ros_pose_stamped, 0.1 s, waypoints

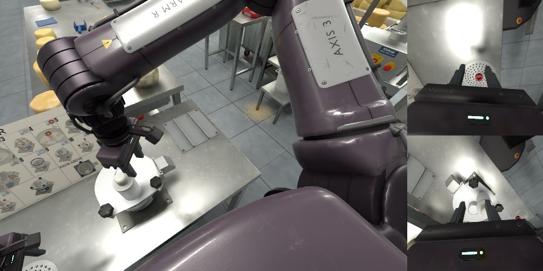R 403 -13 301, 1 0 -100, -76 65 0, 46. L 366 314 141, 0 0 -100, -98 21 -1, 47. Base. Camera 118 -37 709, 51 -34 -79, -55 -84 0
right_pose: {position: {x: 0.4031, y: -0.0130, z: 0.3008}, orientation: {x: -0.420, y: 0.907, z: -0.001, w: 0.003}}
right_gripper: {position: 0.0458}
left_pose: {position: {x: 0.3656, y: 0.3142, z: 0.1414}, orientation: {x: -0.627, y: 0.779, z: -0.003, w: 0.000}}
left_gripper: {position: 0.0465}
base: {forward: 0.0000, left: 0.0000, turn_left: 0.000}

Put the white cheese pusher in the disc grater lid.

right_pose: {position: {x: 0.3942, y: -0.1197, z: 0.2747}, orientation: {x: -0.422, y: 0.907, z: -0.001, w: -0.001}}
left_pose: {position: {x: 0.3660, y: 0.3136, z: 0.1413}, orientation: {x: -0.627, y: 0.779, z: 0.001, w: 0.001}}
base: {forward: 0.0006, left: 0.0004, turn_left: 0.001}
